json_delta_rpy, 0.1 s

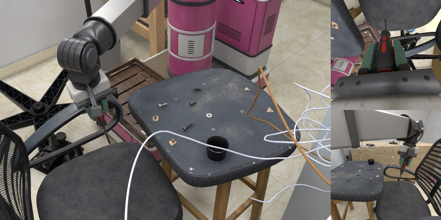R 704 401 766, -12 -2 -99, 97 -19 -12, 30. Camera 1015 1031 1399, -48 -55 -69, -75 67 -1

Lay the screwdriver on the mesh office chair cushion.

{"arm": {"position": {"x": 5.5, "y": 1.1, "z": -20.7}, "rotation": {"roll": -2.4, "pitch": 1.7, "yaw": -9.0}, "grip": 0.00}}
